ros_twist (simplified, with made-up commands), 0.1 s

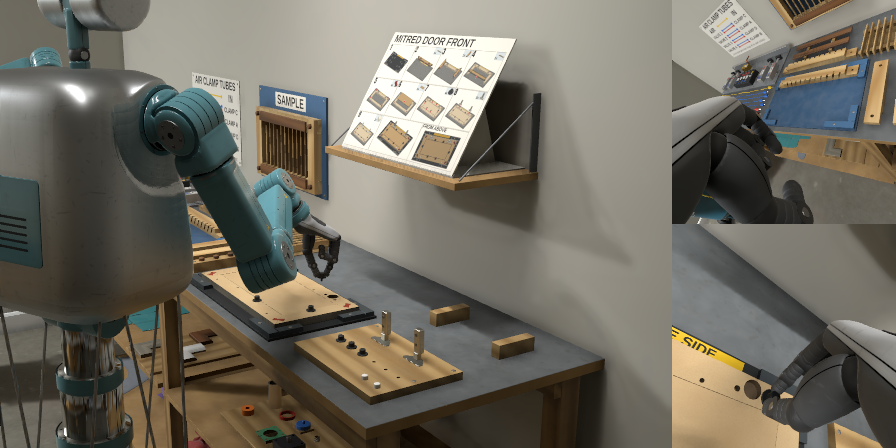R 469 -243 73, -1 -1 -100, 70 -72 0, 1, tips 15 35 124, 16 56 125, 7 45 63. L 382 382 316, 0 0 -100, -94 -35 0, 21, tips 16 -22 106, 17 -72 108, 7 -44 74. Base. Camera -1090 -1182 656, 84 49 -25, 50 -87 0

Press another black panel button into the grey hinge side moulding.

right_twist: {linear: {x: 0.116, y: 0.120, z: -0.070}, angular: {x: 0.04, y: 0.06, z: 0.30}}
right_gripper: {position: 0.000}
right_thumb: {thumb_x: 0.000, thumb_y: 0.000, thumb_z: 0.000}
right_index: {index_x: 0.000, index_y: 0.000, index_z: 0.000}
right_middle: {middle_x: 0.000, middle_y: 0.000, middle_z: 0.000}
left_twist: {linear: {x: 0.000, y: 0.000, z: 0.000}, angular: {x: 0.00, y: 0.00, z: 0.00}}
left_gripper: {position: 0.021}
left_thumb: {thumb_x: 0.000, thumb_y: 0.000, thumb_z: 0.000}
left_index: {index_x: 0.000, index_y: 0.000, index_z: 0.000}
left_middle: {middle_x: 0.000, middle_y: 0.000, middle_z: 0.000}
cmd_vel: {linear: {x: 0.000, y: 0.000}, angular: {z: 0.00}}
